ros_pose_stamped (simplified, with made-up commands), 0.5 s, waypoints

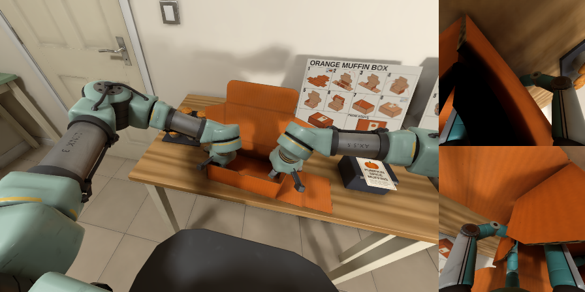R 538 -89 32, 41 -2 -91, 6 100 0, 0, tips 0 -10 131, 5 5 131, -6 5 132. L 556 127 9, 46 16 -87, 6 97 22, 10, tips 0 23 136, 4 -1 125, -10 -6 130. Base. Head 14 44. Camera 102 18 524, 70 18 -69, 24 -97 0
right_pose: {position: {x: 0.5378, y: -0.0892, z: 0.0325}, orientation: {x: 0.030, y: 0.977, z: -0.005, w: 0.211}}
right_gripper: {position: 0.0005}
right_thumb: {thumb_x: 0.0000, thumb_y: -0.0099, thumb_z: 0.1311}
right_index: {index_x: 0.0050, index_y: 0.0050, index_z: 0.1313}
right_middle: {middle_x: -0.0058, middle_y: 0.0050, middle_z: 0.1316}
left_pose: {position: {x: 0.5558, y: 0.1270, z: 0.0093}, orientation: {x: 0.057, y: 0.965, z: 0.097, w: 0.235}}
left_gripper: {position: 0.0098}
left_thumb: {thumb_x: 0.0000, thumb_y: 0.0227, thumb_z: 0.1358}
left_index: {index_x: 0.0038, index_y: -0.0007, index_z: 0.1254}
left_middle: {middle_x: -0.0104, middle_y: -0.0063, middle_z: 0.1299}
base: {forward: 0.0000, left: 0.0000, turn_left: 0.000}
head: {pan: 0.245, tilt: 0.766}

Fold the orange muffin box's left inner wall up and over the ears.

right_pose: {position: {x: 0.5391, y: -0.0902, z: 0.0252}, orientation: {x: 0.030, y: 0.978, z: -0.007, w: 0.208}}
right_gripper: {position: 0.0000}
right_thumb: {thumb_x: 0.0000, thumb_y: 0.0012, thumb_z: 0.1240}
right_index: {index_x: -0.0082, index_y: -0.0044, index_z: 0.1185}
right_middle: {middle_x: 0.0081, middle_y: -0.0048, middle_z: 0.1190}
left_pose: {position: {x: 0.5552, y: 0.1254, z: 0.0037}, orientation: {x: 0.063, y: 0.968, z: 0.023, w: 0.244}}
left_gripper: {position: 0.0009}
left_thumb: {thumb_x: 0.0000, thumb_y: 0.0121, thumb_z: 0.1301}
left_index: {index_x: 0.0095, index_y: -0.0055, index_z: 0.1305}
left_middle: {middle_x: -0.0100, middle_y: -0.0057, middle_z: 0.1299}
base: {forward: -0.0001, left: 0.0001, turn_left: 0.000}
